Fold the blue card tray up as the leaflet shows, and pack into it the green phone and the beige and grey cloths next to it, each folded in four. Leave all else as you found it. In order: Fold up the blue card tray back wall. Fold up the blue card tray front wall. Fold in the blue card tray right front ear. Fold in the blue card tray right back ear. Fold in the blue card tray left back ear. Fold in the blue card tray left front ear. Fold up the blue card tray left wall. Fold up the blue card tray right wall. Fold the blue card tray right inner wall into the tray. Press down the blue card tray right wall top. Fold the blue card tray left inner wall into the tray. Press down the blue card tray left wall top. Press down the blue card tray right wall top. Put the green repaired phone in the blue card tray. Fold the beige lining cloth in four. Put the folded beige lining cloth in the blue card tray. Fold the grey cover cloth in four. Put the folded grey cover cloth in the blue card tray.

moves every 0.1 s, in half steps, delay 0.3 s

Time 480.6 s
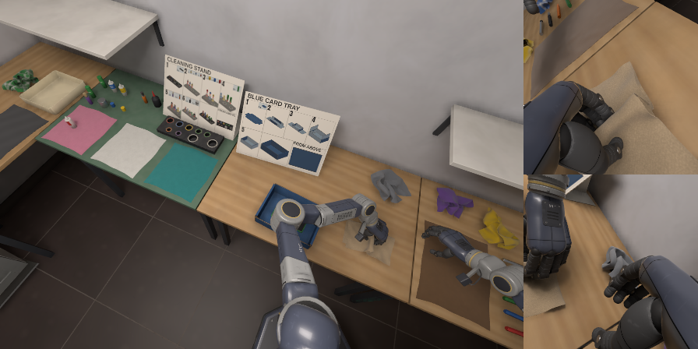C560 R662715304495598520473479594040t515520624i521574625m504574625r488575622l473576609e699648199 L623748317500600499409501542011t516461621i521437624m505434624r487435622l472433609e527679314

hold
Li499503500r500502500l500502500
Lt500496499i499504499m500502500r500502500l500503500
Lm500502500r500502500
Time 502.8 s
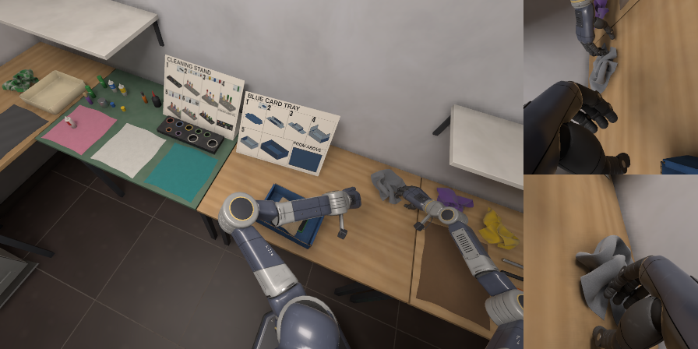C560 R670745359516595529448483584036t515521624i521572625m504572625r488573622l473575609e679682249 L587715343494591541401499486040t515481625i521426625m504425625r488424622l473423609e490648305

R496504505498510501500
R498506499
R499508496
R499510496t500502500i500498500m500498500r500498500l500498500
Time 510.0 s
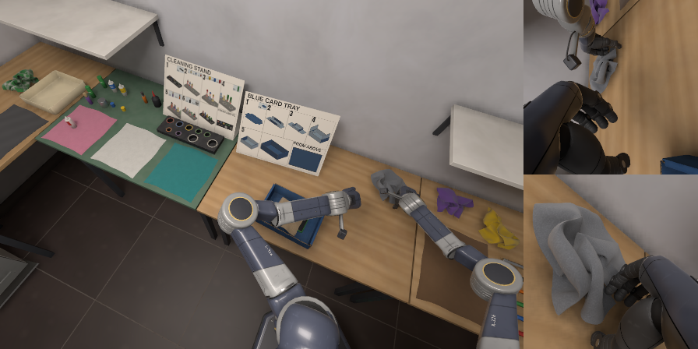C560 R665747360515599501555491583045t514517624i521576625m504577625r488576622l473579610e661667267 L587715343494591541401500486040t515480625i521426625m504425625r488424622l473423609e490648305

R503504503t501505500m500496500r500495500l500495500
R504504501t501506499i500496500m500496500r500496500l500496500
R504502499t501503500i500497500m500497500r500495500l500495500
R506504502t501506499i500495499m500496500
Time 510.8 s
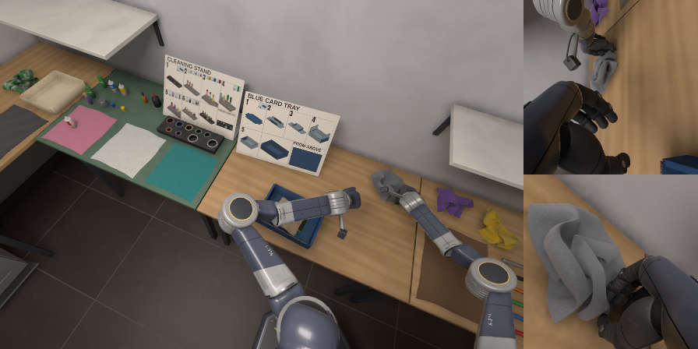C560 R667747362515599501555491583017t515535622i521565624m504568624r488567622l473569610e659669267 L587715343494591541401499486040t515481625i521426625m504425625r488424622l473423609e490648305

Ri500497499
Rt501505499i500495499m500497500r500497500l499497500
Rt501506499
Rm500498500l500498500
Rt501506498i499494498m500498499r500498500l500498500
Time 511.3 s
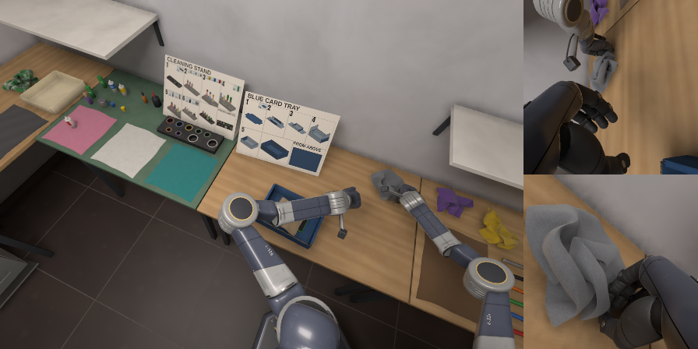C560 R667748363515599501555491583010t516539621i521563624m504564624r488562622l473565610e659670267 L587715343494591541401499486040t515481625i521426625m504425625r488424622l473423609e490648305

R502502499t501507498i499493499m500497500r500498500l500498500
R504502499
Ri500494499l500499500
R501502498t500504499i500495499m500498500r500498500l500498500
R502502499t500504499r500497500l500497500
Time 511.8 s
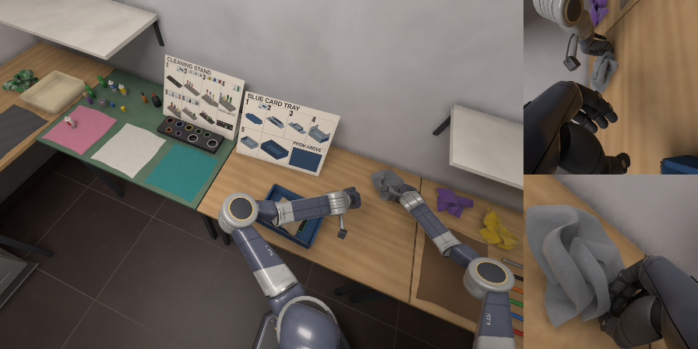C560 R667748363515599501555491583005t516541621i521561624m504561624r488560622l472562610e658670268 L587715343494591541401499486040t515481625i521426625m504425625r488424622l473423609e490648305

Rt500505499i500495499
R502500499t500506498m500498499l500498500
Ri500494498r500499500
Rt500506498m500497499r500498500l500498500
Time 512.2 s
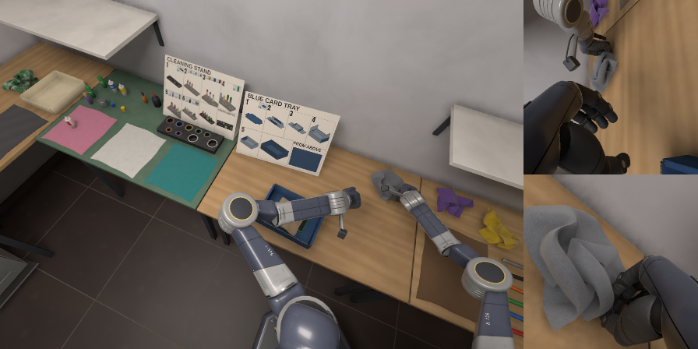C560 R668748364515599501555491583000t516543621i521558624m504558624r488557622l472560610e658670268 L587715343494591541401499486040t515481625i521426625m504425625r488424622l473423609e490648305

hold
hold
Rt500507498
Rt500510496i500492497m500497499
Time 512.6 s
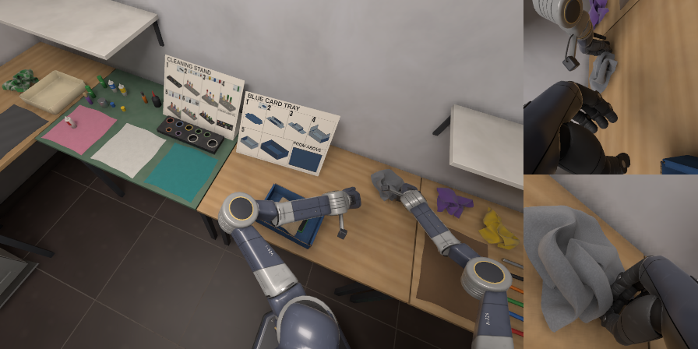C560 R668747364515599501555491583000t516544621i521558625m504557624r488555622l472557610e658670268 L587715343494591541401499486040t515481625i521426625m504425625r488424622l473423609e490648305

R499496496
R499494498t501511496i499491497
R501494498
R499490496t500508497i499492497r500499500l500499500e497488503
R498482491t500502499i500494498m501499500e504480501
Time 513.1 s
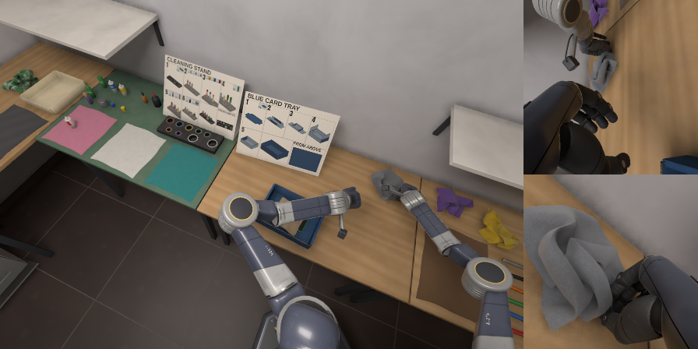C560 R668747364515599501555491583000t517545621i522558625m504556624r488554622l472556610e658670268 L587715343494591541401499486040t515481625i521426625m504425625r488424622l473423609e490648305

R497476489t499500500i500495499e511484497
R497478489
R499478489m500499500
R497478489
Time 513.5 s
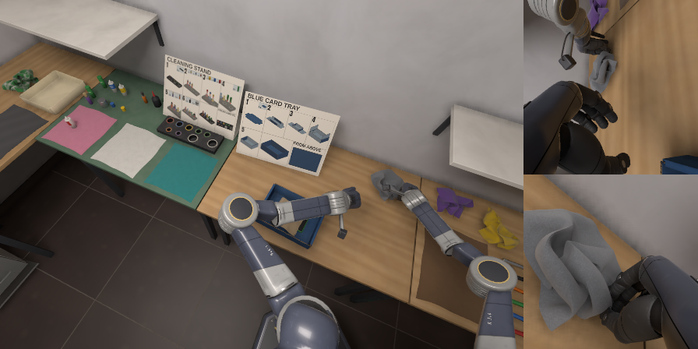C560 R668744363515599501555491583000t516544622i521558625m504557624r488553622l473555610e660666267 L587715343494591541401499486040t515481625i521426625m504425625r488424622l473423609e490648305

R497484489t500503499r500499500l500499500
R500492494i500496499
hold
hold
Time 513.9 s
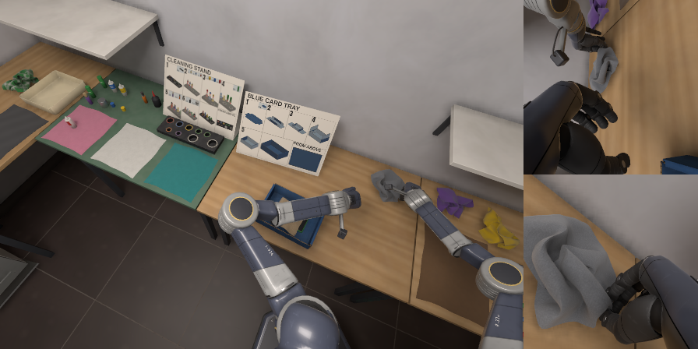C560 R667740361515599501555491583000t516543622i521557625m504556625r488553622l473555610e662663266 L587715343494591541401499486040t515481625i521426625m504425625r488424622l473423609e490648305

hold
Rm500498499
Rt500504499e503518497
Re508536494
Rm500499500e509542490
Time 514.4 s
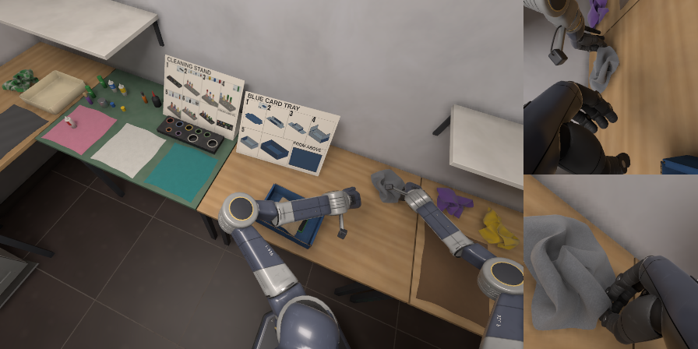C560 R667740361515599501555491583000t516543622i521557625m504556625r488552622l473554610e662663266 L587715343494591541401499486040t515481625i521426625m504425625r488424622l473423609e490648305

Ri499495499e504540495
Rl500499500e502540492
Ri499495498m500498499r500499500e497544495
Rt500505498i500495498e496542493
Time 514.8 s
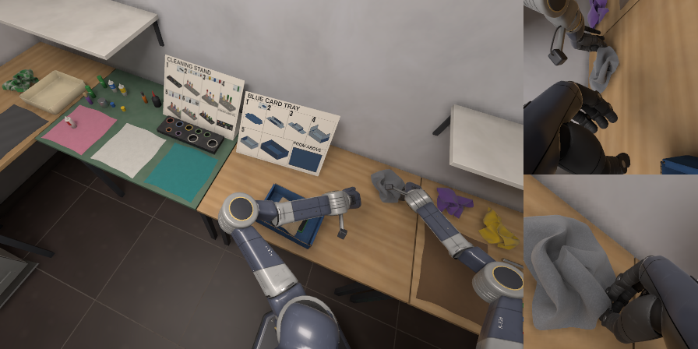C560 R667740361515599501555491583000t516543623i521557625m504556625r488552622l473554610e665670264 L587715343494591541401499486040t515481625i521426625m504425625r488424622l473423609e490648305

Re493540494
Re489540495
Re487538496
Re484536497
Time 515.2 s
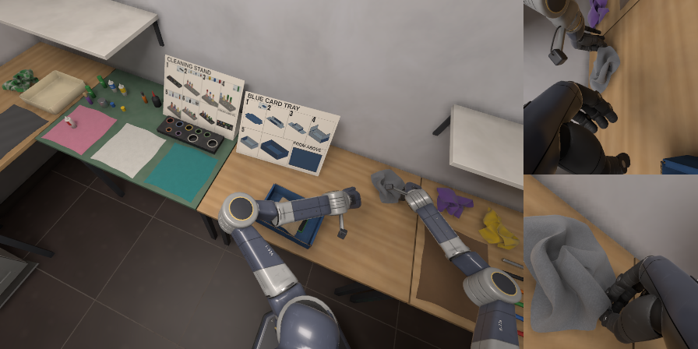C560 R667740361515599501555491583000t515543623i521557625m504556625r488551622l473553610e665679262 L587715343494591541401499486040t515481625i521426625m504425625r488424622l473423609e490648305

Re480538496
Re478536497
R499498496e480530498
R499490489e493518496
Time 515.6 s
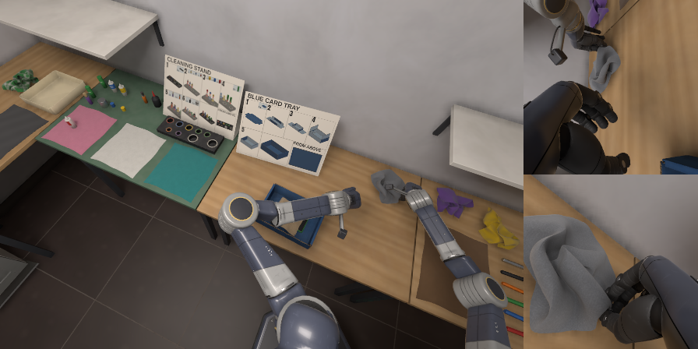C560 R668740361515599501555491583000t515543623i521557625m504556625r488551622l473553610e663685261 L587715343494591541401499486040t515481625i521426625m504425625r488424622l473423609e490648305

R499480483
R500470473
R500462465
R498456460t501506498i499494498
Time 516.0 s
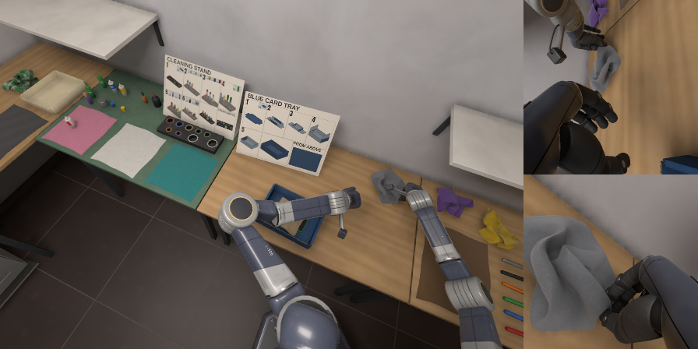C560 R667738359515599501555491583000t515543623i521557625m504556625r488551622l473553610e661692259 L587715343494591541401499486040t515481625i521426625m504425625r488424622l473423609e490648305

R493454454t501508497i499493497m500497499
R492456452498496499500t501510496i499492497
R490458451498494499500t501512496i500491497m500496499
R488458448500490500500t502514494i500490496
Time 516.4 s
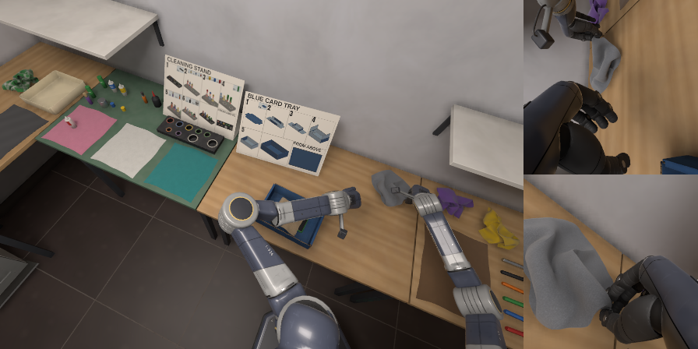C560 R666729351515599501555490583000t515543623i521557625m504555625r488551622l473553610e667694253 L587715343494591541401499486040t515481625i521426625m504425625r488424622l473423609e490648305

R489458447499488502500t502516493i499488495m501496498
R490462445498488501500r500499500l500499500e527500473
R488466444498488499500e525500472
R486468448500488500500i499488496m500496498e520502475
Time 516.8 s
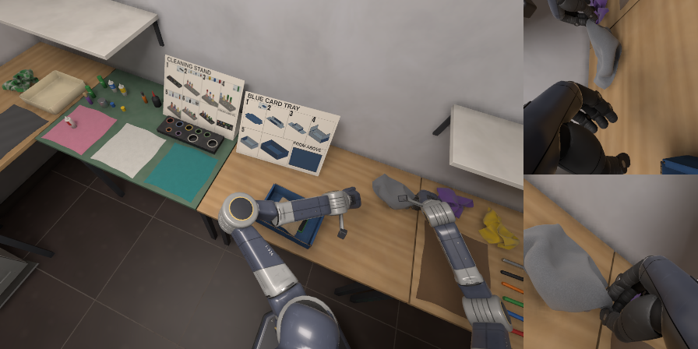C560 R664721341515599503550490586000t516544622i522557625m504554625r488551622l473553610e672696248 L587715343494591541401499486040t515481625i521426625m504425625r488424622l473423609e490648305

R487472452499490502500
R490480464498494499500
R495488475498496499500
R498496487t502512495i500489496
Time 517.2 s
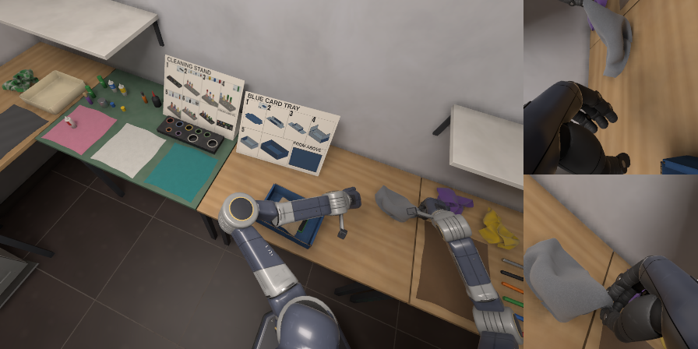C560 R662713329515599504542490590000t515545622i521558626m504555625r488550622l473553610e678697240 L587715343494591541401499486040t515481625i521426625m504425625r488424622l473423609e490648305

R499498496t501506498i500492497m500498499
Rt501504499i500494498m500499500
hold
hold
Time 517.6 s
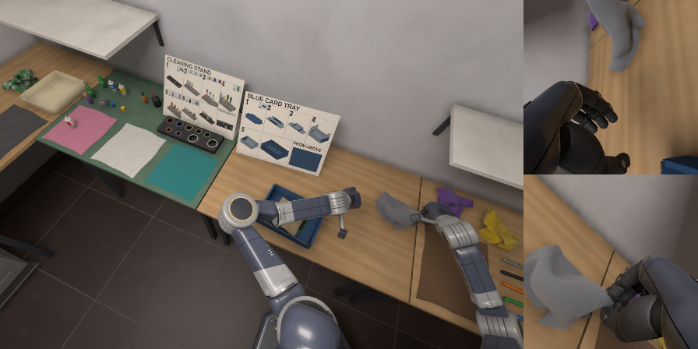C560 R661711326515599503540491591000t516544622i522557626m504555625r488550622l473553609e679698239 L587715343494591541401499486040t515481625i521426625m504425625r488424622l473423609e490648305

Ri499493498
hold
R499498498 L508502488502502501500
R499496498m500498499 L516508476504506501500t500501500l500499500
R499492498 L529516459506512500500e519508512
R499488498 L542520444509516498500i500499500m500499500r500499500
R499488498 L551524436511518499500
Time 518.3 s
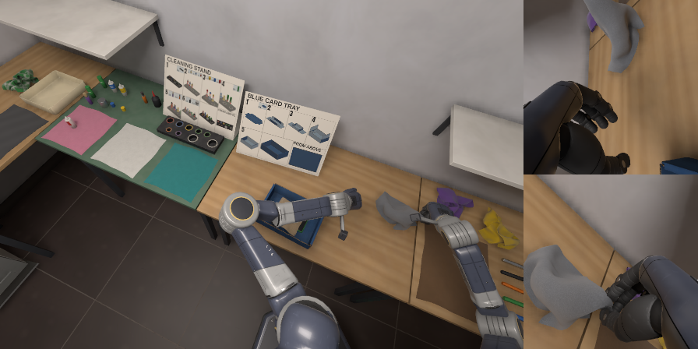C560 R661711326515599503540491591000t515544623i521557626m504555625r488550622l473553609e679697239 L589716341494590543401499488040t515481625i521426625m504425625r488424622l473423609e491649305

R498488499 L556526433513520500500t500501500l500499500
R500486500 L561526437513522500500i500499500
R501486498 L563528444513522500500t500501500m500499500l500499500
R499486498 L566532453513522500500e563538521
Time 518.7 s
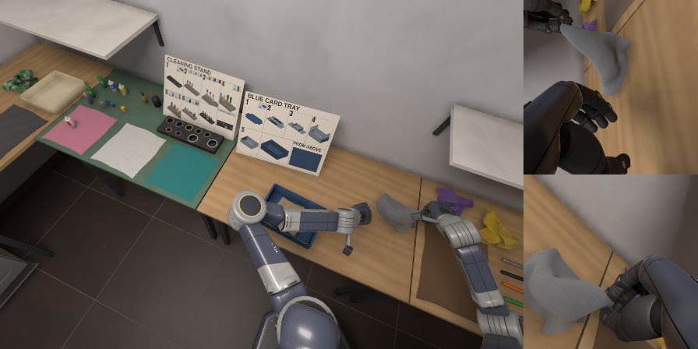C560 R660709326515599503540491591000t515544623i521557626m504555625r488550622l473553610e679696240 L600721328501587550400500502042t515481625i521425625m504424625r487424622l472422609e498656310

R499486498 L570532463511522499500t500501500i500499500r500499500l500499500
R500486500 L571530473511524497500
R500486500 L573532480512526495500t500501500
R500486500 L575532481512524495500
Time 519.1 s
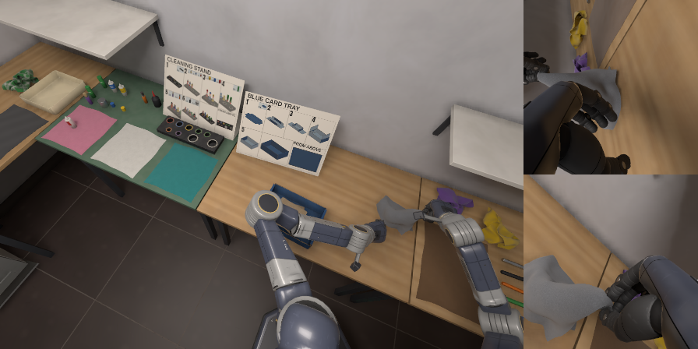C560 R660706326515599503540491591000t515544623i521557626m504555625r488550622l473553610e679695241 L613727319509582556401499517044t515482625i521424625m504424625r487424622l472421609e508663313

R501486498 L577530479512524495500
R499488498 L573530480512524495500
R497490497 L565528484510520495500t500501500m500499500l500499500e556522496
R499492498 L550520488507514496500e543512496
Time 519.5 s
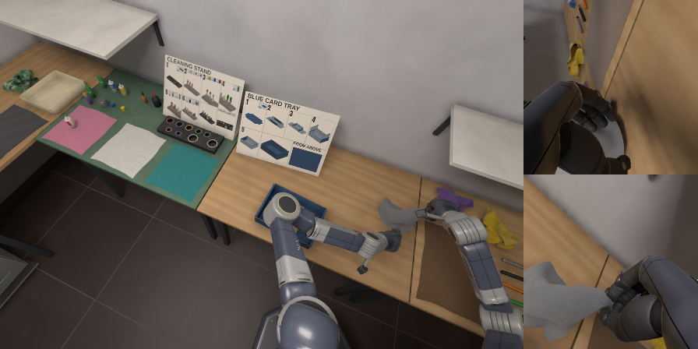C560 R661703326515599503540491591000t515544623i521557626m504555625r488550622l473553609e679693242 L630734315522577560406500534045t515483625i521423625m504423625r487423622l472421609e522671315

R498492499 L534512491505510497500e530508497
L516506494503506497500e513506498
Le502504499
hold
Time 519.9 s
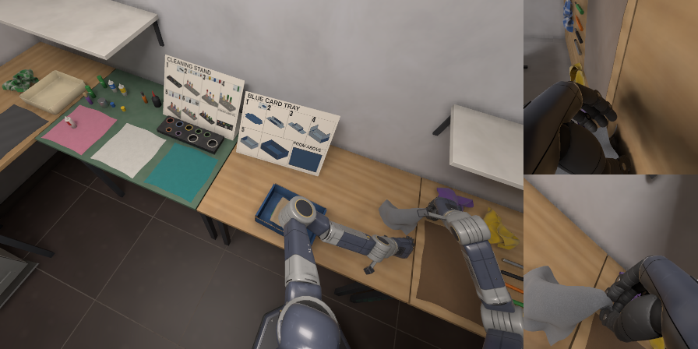C560 R661702326515599503540491591000t515544623i521557626m504555625r488550622l473553610e679692243 L644740312532572562412499547046t515484625i521423625m504423625r487423622l472420609e534675315

hold
hold
hold
hold
hold
